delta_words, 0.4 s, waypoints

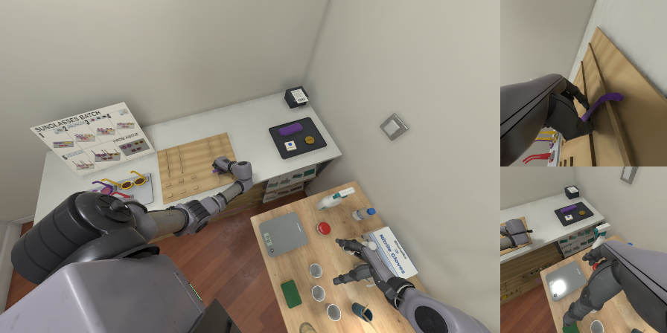R 268 583 -41, -57 82 -3, 44 34 83, 96, tips 15 -12 123, 26 105 124, 5 106 125, -16 106 122, -40 102 103. L -177 881 390, -56 82 -15, 47 17 -86, 14, tips 15 -26 124, 22 -67 126, 5 -44 74, -11 -40 66, -27 -38 59. Base. Head 46 65. Camera 1727, 0 91 42, 100 0 0

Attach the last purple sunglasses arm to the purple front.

R right 0t500500500i500500500r500500500 L right 0 close 12t500492500i499510500m500500500r500500500l500500499 B500500500
